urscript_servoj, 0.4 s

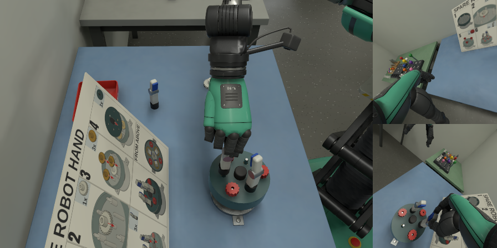R joints 127 59 -109 100 113 -55 -15, 553 -186 196, 0 1 -100, 64 77 0, 3, tips 15 34 124, 16 60 126, 6 44 69, -10 40 61, -21 39 55. L joints 86 48 -50 112 59 -98 49, 543 178 241, 0 0 -100, -100 0 0, 96, tips 15 12 123, 21 -106 124, 4 -106 125, -12 -107 122, -28 -104 102. Torso joints 194. Base. Camera 849 8 686, -42 -46 -78, -75 66 2
servoj([2.2173, 1.0342, -1.9066, 1.7394, 1.9678, -0.9658, -0.2590]) # right
rq_move(246) # right
set_thumb([0.015, 0.034, 0.124]) # right
set_index([0.016, 0.060, 0.126]) # right
set_middle([0.006, 0.044, 0.069]) # right
set_ring([-0.010, 0.040, 0.061]) # right
set_little([-0.021, 0.039, 0.055]) # right
servoj([1.4985, 0.8457, -0.8761, 1.9534, 1.0355, -1.7137, 0.8637]) # left
rq_move(0) # left
set_thumb([0.015, 0.012, 0.123]) # left
set_index([0.021, -0.106, 0.124]) # left
set_middle([0.004, -0.106, 0.125]) # left
set_ring([-0.012, -0.107, 0.122]) # left
set_little([-0.028, -0.104, 0.102]) # left
set_torso([0.194])
set_base([0.000, 0.000, 0.0000])

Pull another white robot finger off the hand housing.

servoj([2.2900, 1.2916, -1.9084, 1.8981, 1.8284, -1.0444, -0.1049]) # right
rq_move(255) # right
set_thumb([0.020, 0.069, 0.106]) # right
set_index([0.024, 0.023, 0.105]) # right
set_middle([0.007, 0.044, 0.065]) # right
set_ring([-0.010, 0.041, 0.057]) # right
set_little([-0.021, 0.040, 0.052]) # right
set_base([0.000, 0.000, 0.0001])
